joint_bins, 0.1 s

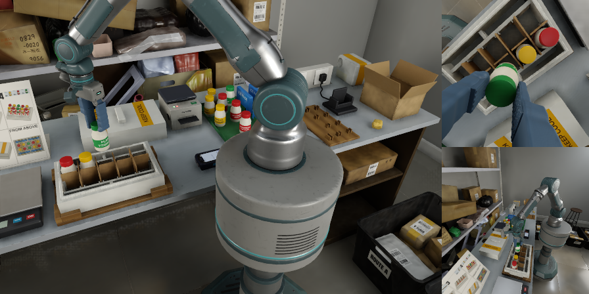R joints -59 37 96 -1 46 105, 330 499 227, 1 1 -100, 71 70 1, 37. Torso joints 241. Base. Camera -651 340 790, 79 -21 -58, -25 -97 1

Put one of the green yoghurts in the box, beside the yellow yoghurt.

128 130 128 128 126 128 84 128 128 128 128
